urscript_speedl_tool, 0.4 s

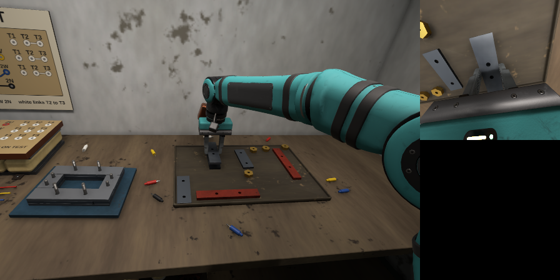R 41 418 680, 0 100 0, -99 0 -12, 40. Camera 465, 3 48 87, 100 -7 0

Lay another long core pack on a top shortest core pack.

speedl(in_tool([0.052, 0.172, -0.108, 0.00, 0.00, 0.01]), a=5)
rq_move(254)
